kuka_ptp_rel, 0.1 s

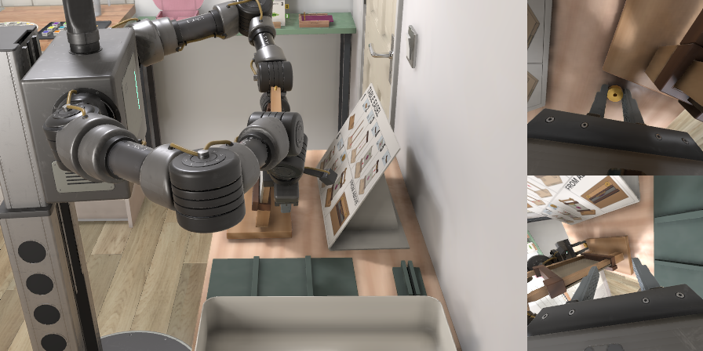R joints 100 55 -99 124 -47 15 -10, 453 -168 169, 4 64 -76, -5 -76 -65, 60. L joints 101 23 -121 114 -62 -1 93, 461 182 18, 0 0 -100, -100 -9 0, 26. Torso joints 656. Base. Camera 349 -1348 840, 4 88 -47, 100 -7 -3

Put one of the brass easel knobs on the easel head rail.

R: PTP_REL {A1 0.00, A2 -0.07, A3 0.00, A4 -0.02, A5 -0.01, A6 -0.02, A7 0.04}
L: PTP_REL {A1 1.18, A2 0.99, A3 0.36, A4 0.81, A5 -0.56, A6 0.95, A7 -0.18}
L: GRIP(0.0)
